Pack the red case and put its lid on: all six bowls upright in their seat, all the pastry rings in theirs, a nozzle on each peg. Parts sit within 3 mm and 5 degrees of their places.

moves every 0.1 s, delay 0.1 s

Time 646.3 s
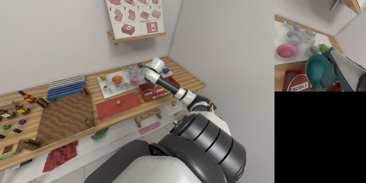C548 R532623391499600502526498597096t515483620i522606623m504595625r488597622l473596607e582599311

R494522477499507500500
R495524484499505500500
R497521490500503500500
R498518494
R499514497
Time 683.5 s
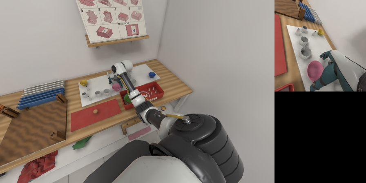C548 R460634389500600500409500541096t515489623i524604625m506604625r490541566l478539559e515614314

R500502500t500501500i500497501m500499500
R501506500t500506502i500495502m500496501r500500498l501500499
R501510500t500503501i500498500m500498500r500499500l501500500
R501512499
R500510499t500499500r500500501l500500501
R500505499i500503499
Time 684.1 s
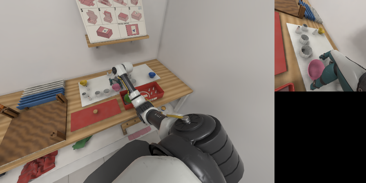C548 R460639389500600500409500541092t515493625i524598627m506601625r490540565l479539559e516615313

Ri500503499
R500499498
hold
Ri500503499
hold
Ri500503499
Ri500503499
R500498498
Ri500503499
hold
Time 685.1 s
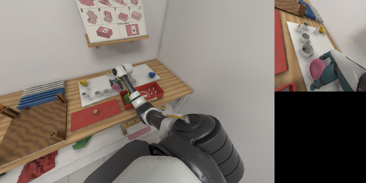C548 R460640389500600500409500541091t515492624i523595627m506602625r490540566l479539560e516615313

Ri500503499
hold
Ri501503499
hold
Rt500504500i501507498m500495500
Rt500505500i500507498
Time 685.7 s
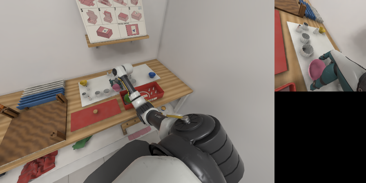C548 R460640389500600500409500541090t515492624i523593628m506602625r490540566l479539560e516615313

Rm500495500
Rt500504500i500505498m500495500
Rt500505500i501504498m500495500
Ri501504498m500495500
Rt500504500i501509498m500495500
Rt500502500i500508498m500499500
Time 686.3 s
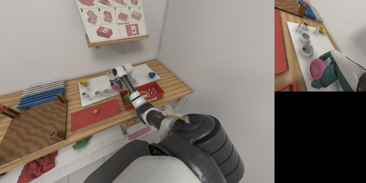C548 R460640389500600500409500541079t515500624i523595627m506593625r490540566l479539560e516615313

Rt500507501i500504499m500497500r500500498l500500498
Rr500500497l501500497
R500497499t500507501i500498501m500495500
R500492498r500500497l501501497
R501485498t499505500r500500497
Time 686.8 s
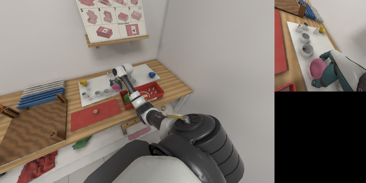C548 R460640389500600500409500541080t516502625i524600626m506593625r490540563l479539557e516615313

R503476497l500500498
R505469494r500500497l500500498
R512463487
R520462479500501500500
R529469470r500501499l500501499
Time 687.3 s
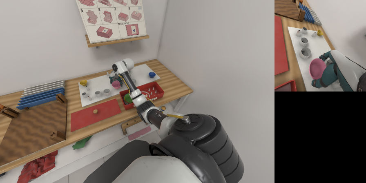C549 R463629386500600500409500541078t515502625i523597627m506593625r490540559l479540554e518614314

R536479463499502500500
R539490462
R538497463499501500500r500501499l500501499
R533504467499501500500
R527507471
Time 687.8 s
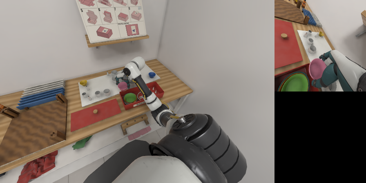C548 R480620371500600501410500544078t515502625i523597627m506593625r490541558l478541553e542619311

R520510477
R514511482
R509513488500501500500
R506513492
R503512496
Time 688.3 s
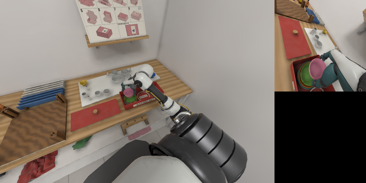C548 R489626360500600500411500545078t515502625i523597627m506593625r490542558l478542552e565616306

R501509498
R500505499
hold
hold
R499499499
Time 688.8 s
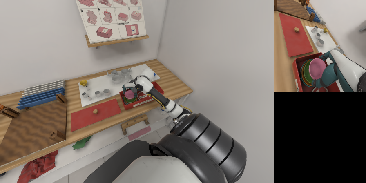C548 R491630359500600500411500545078t515502625i523597627m506593625r490542558l478542552e568616303

hold
R499501499
R500505499
R500510498
R500514498
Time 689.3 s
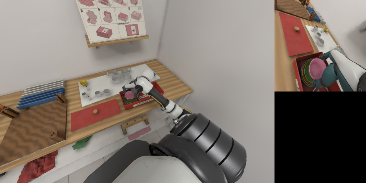C548 R491632359500600500411500545078t515502625i523597627m506593625r490542558l478542552e568617303

R499514499
R499509499
R499504499
hold
hold
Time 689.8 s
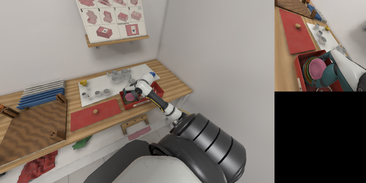C548 R491637359500600500411500545078t515502625i523597627m506593625r490542558l478542552e567619299

hold
hold
hold
R499499500
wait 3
Rt500503500i500501500m500497500
Rt500501500i500501500m500499500
Rt500498500i500502499m500502500
Rt500496500m500504500
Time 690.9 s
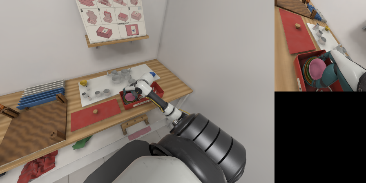C548 R491637359500600500411500545080t515501624i523598627m506594625r490542558l478542552e567619299

Rt500492500i500503499m500509500r500499502l500499501
Rt500491500i500507498r500500503
Ri501508498r500499504l501498503
Rl501498504
R499496499i500502499l501498503
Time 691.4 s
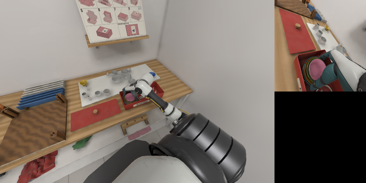C548 R491637359500600500411500545096t515491624i524602626m506603625r490541561l478540554e567619299

R499490500r500500502l501499503
R501483502l500500502
R505478507500501499500r500500502l500500502
R511477516500503499500r500500502
R517481527500506500500l500500501
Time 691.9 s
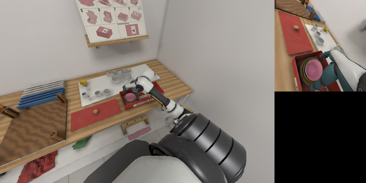C548 R492631361500600500411500546096t515491624i523602625m506603625r490540564l479539558e569616303

R524487537500507500500r500500502l500501501
R528493543500508500500
R530497545500508500500
R530499545500509500500
R530498546501509500500
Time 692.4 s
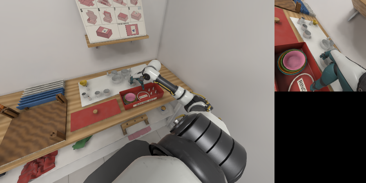C548 R505627381500600499418501557096t515491624i523602625m506603625r490540566l479539559e580599313

R530498546501509500500
R530498546501509500500
R530499545500509500500
R530500545500508500500
R530501545501508500500
